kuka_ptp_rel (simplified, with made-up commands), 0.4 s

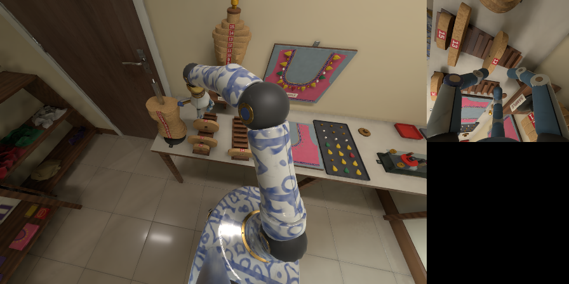R joints -39 37 14 77 -22 57 52, 491 403 202, 26 2 -97, 96 13 26, 38, tips 0 -27 147, 24 14 146, -23 14 147. Torso joints 492. Base. Camera 5 174 743, 50 18 -84, 33 -94 0

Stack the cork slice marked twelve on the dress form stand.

PTP_REL {A1 4.62, A2 13.54, A3 2.99, A4 -14.28, A5 5.88, A6 8.96, A7 -10.30}
GRIP(39.0)
